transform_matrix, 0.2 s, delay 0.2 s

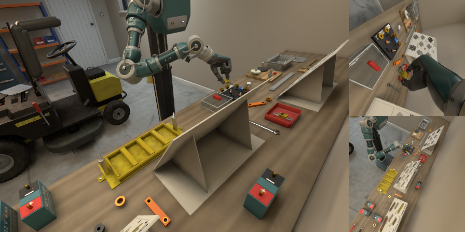R 474 6 163, 57 0 -82, 0 100 0, 7, tips 15 33 124, 15 64 125, 6 45 63, -10 42 56, -22 42 51. Base. Camera 921 -603 488, -68 45 -58, 60 80 -8
matrix: -0.820 0.001 0.572 0.474 0.001 1.000 0.000 0.006 -0.572 0.000 -0.820 0.163; gripper: 0.007; thumb: 0.015 0.033 0.124; index: 0.015 0.064 0.125; middle: 0.006 0.045 0.063; ring: -0.010 0.042 0.056; little: -0.022 0.042 0.051
base: 0.000 0.000 0.000

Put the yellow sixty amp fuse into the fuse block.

matrix: -0.820 0.001 0.572 0.474 0.001 1.000 0.001 0.006 -0.572 0.001 -0.820 0.163; gripper: 0.000; thumb: 0.017 0.055 0.116; index: 0.019 0.042 0.117; middle: 0.006 0.045 0.062; ring: -0.011 0.041 0.057; little: -0.021 0.042 0.051
base: -0.020 0.075 0.066
